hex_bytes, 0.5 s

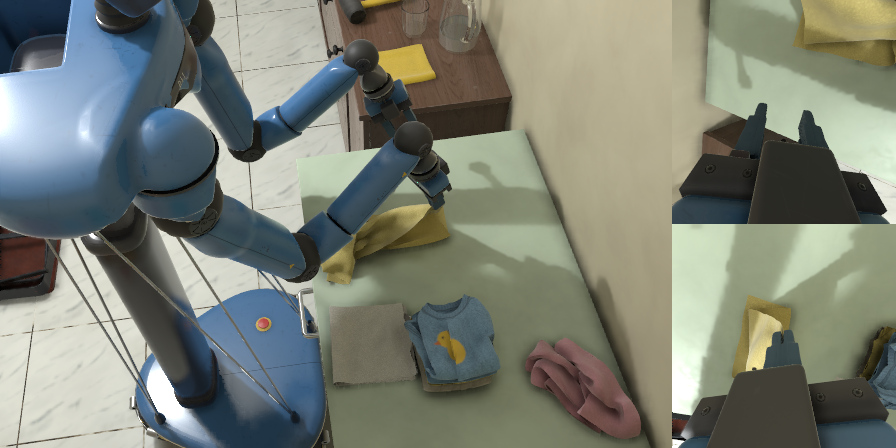R 162 1232 943, 27 96 7, 53 -9 -84, 2. L 106 1208 1127, 44 88 -16, -89 42 -18, 42. Base. Camera 2172, -4 81 58, 100 5 0

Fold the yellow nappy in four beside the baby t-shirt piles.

73EAF96C4858959A86FFF99875DA2262A7188D18D5800800800
